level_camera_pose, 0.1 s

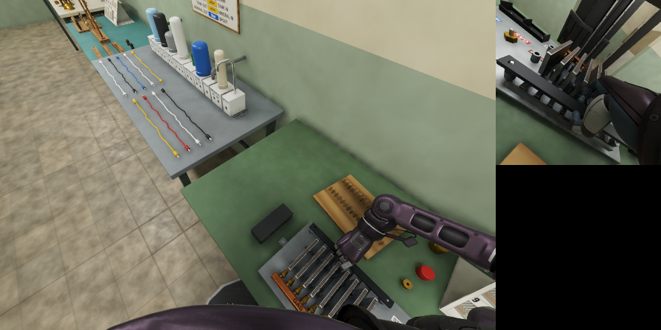R 282 616 108, -2 99 -12, -79 -9 -61, 8, tips 14 25 91, 15 53 91, 5 38 53, -8 34 48, -17 32 46. Base. Camera 655, 0 80 59, 100 0 0
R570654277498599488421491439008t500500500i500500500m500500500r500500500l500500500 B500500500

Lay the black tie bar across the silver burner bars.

R571655277498599488421491439000t502507496i501492496l501500500
